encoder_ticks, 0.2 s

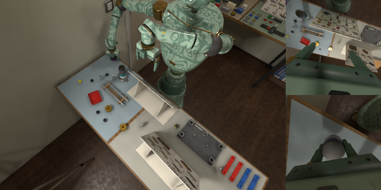R joints 78 77 -120 93 97 -53 -3, 332 -495 834, -1 1 -100, -59 81 1, 59. L joints 127 3 -101 65 163 -119 101, 476 -3 1294, 0 0 -100, 0 100 0, 110. Torso joints 409. Base. Camera 923 337 1941, -38 -30 -87, -65 76 2
2940,2921,682,3104,3152,1448,2017,59,3488,2087,904,2784,3907,689,3195,110,409,0,0,2048

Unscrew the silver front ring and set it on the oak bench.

2909,2878,657,3054,3146,1518,1996,49,3489,2088,904,2785,3908,688,3196,110,408,0,0,2048
